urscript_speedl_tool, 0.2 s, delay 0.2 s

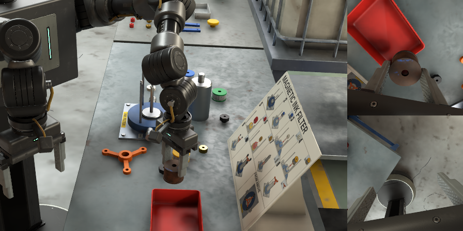R -243 663 807, 0 100 0, -68 0 -73, 110. L 43 804 1048, 0 100 0, -63 0 77, 53. Base. Camera 947, 3 53 85, 100 -5 0

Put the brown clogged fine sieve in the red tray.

speedl(in_tool([0.000, 0.000, 0.000, 0.00, 0.00, 0.00]), a=5) # right
rq_move(0) # right
speedl(in_tool([0.059, -0.113, 0.018, 0.00, 0.00, 0.00]), a=5) # left
rq_move(155) # left
set_base([0.000, 0.000, 0.00])
